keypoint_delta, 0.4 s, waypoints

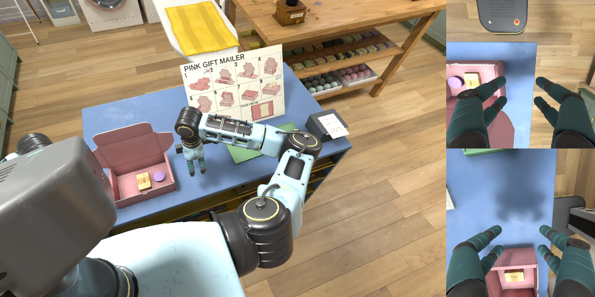R -85 731 429, -1 100 0, 28 0 -96, 58, tips 19 -37 131, 19 37 131, -19 37 131, -19 -38 131. L -412 689 302, 0 100 0, -94 0 -35, 46, tips 19 31 131, 19 -31 131, -19 -31 131, -19 31 131. Base. Camera 1627, 2 83 56, 100 -2 0

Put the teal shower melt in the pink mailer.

R662511591509499497493499502t500500500i500500500m500500500r500500500 L500500500496500499504500502t500500500i500499500m500500500r500500500 B500500500
